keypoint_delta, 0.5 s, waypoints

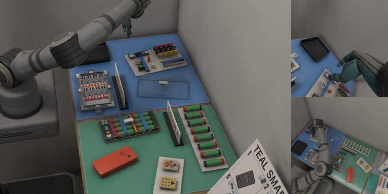R -61 888 1379, 0 100 0, -34 0 94, 14, tips 13 20 104, 13 58 105, 5 36 62. Base. Camera 1043, 1 66 75, 100 -1 0

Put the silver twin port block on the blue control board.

R536601501498499504501499496t500500500i500500500m500500500 B500500500
